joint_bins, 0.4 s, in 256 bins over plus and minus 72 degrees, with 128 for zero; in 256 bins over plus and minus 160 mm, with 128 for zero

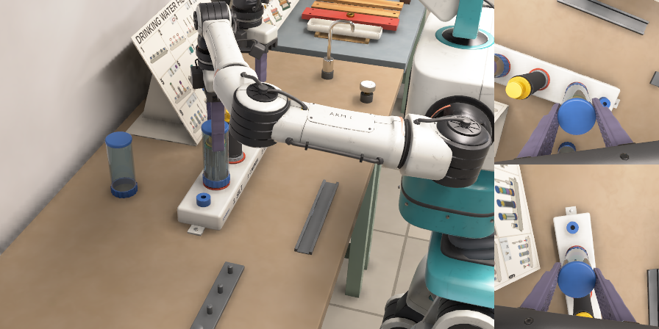R joints 121 23 -124 81 -58 76 150, 525 -151 1018, 0 0 -100, -96 26 0, 56. L joints 98 15 -87 74 -84 97 -92, 522 59 1016, 0 0 -100, -48 87 0, 55. Torso joints 370. Base. Camera 51 1238 1807, 27 -78 -56, -95 -32 0

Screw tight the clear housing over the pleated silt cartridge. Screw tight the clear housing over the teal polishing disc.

128 128 128 128 128 128 126 135 128 128 128 128 128 128 130 134 128 128 128 128
